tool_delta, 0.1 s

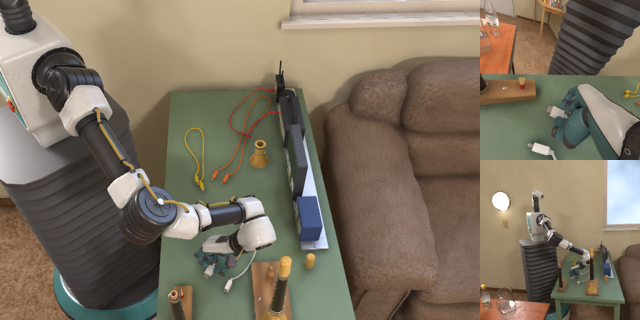R -66 1140 566, -15 95 -26, -86 1 51, 6, tips 18 32 106, 19 63 107, 7 43 65, -10 41 58, -21 40 52. Base. Camera 1922, 1 76 65, 100 -1 0

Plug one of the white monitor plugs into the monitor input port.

R460501462500499516494t501507496i501493497m500501498r499501499l500500500
